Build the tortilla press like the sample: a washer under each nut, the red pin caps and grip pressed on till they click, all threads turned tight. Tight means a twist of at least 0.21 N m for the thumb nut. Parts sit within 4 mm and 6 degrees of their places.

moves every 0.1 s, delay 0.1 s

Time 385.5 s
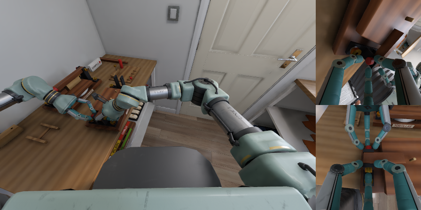C550 R429610325429569510547536580032t500476647i521512646m479512646e541568325 L408612328572569489545467583032t500524647i520488647m480488647e357560265

L504488500500502480500
hold
hold
L502498498
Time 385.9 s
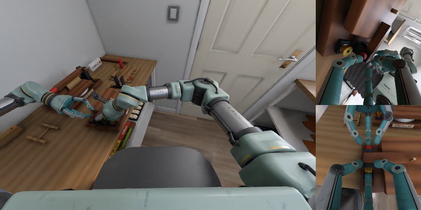C550 R429610325429569510547536580032t500476647i521512646m479512647e541568325 L409608329587548487537456582032t500524647i521488647m479488647e359563267

hold
hold
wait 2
R499499499 L503499498
R496498500 L506499498
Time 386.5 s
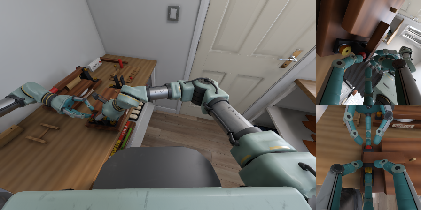C550 R429610325429569510547536580032t500476647i521512646m479512647e541568325 L409608329587547487536456582032t500524647i521488647m479488647e359563267

R493498500m502500499 L508499498
R491498501 L510499497
R491499501m503499499 L511499497
R491499500m506497499 L512500497
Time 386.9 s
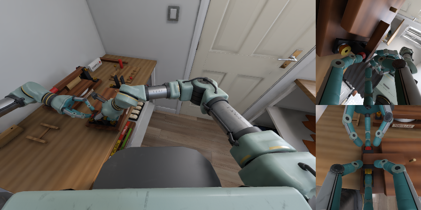C550 R428609325429570510548536580036t500476647i521512646m474515647e540568325 L410608328587548487536456582033t500524647i522487646m479488647e359563267

R492498500m509495498 L512500497i499501501
R492498499m511494498 L513500497
Rm513493498 Li498501502
Rm515492497
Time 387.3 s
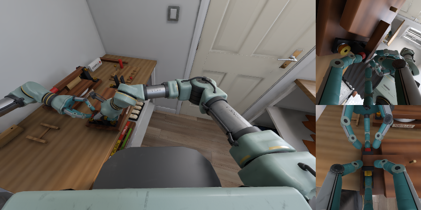C550 R427609326430571510548536580038t500476647i521512646m472517647e539567325 L410608328586549488536456582033t500524647i523487645m479488647e358563266

R493499499m516490497 Li497502502
Rm518489497
Rm519489496 Li496502503
Rm521488496
Rm522488495 Li496503503
R491498499m523487494 L515501497i496503502
R488498500m523487493 L518501497i496503502
